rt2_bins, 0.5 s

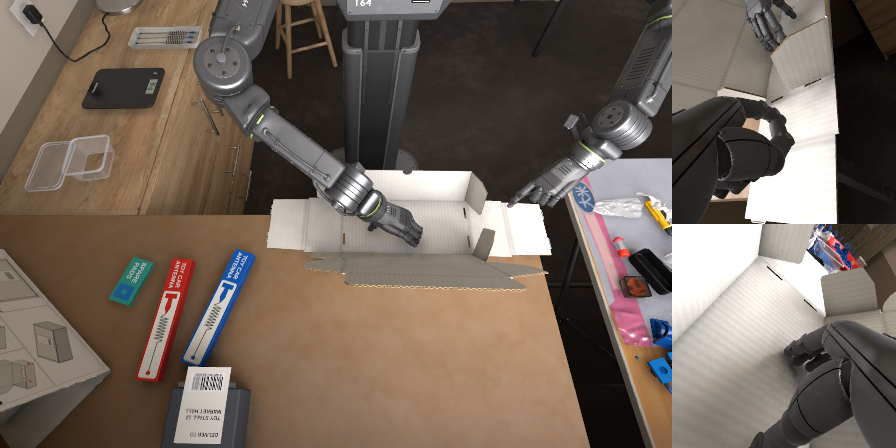R 507 10 844, 1 1 -100, 13 99 1, 81, tips 12 -11 103, 18 89 104, 4 89 105, -11 90 102, -23 87 86. L 447 315 880, 9 -1 -100, -49 87 -5, 0, tips 27 -66 80, 24 -92 102, 4 -34 54, -9 -32 49, -19 -32 46. Base. Camera 857 -87 1560, -45 -4 -89, -2 100 -3

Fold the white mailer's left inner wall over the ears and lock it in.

0 128 128 128 128 128 128 26 128 128 128 128 128 128 128 129 129 128 128 128 128 128 128 117 147 124 135 117 115 255 128 128 128 128 128 128 128 128 128 128 128 128 128 128 128 128 128 128
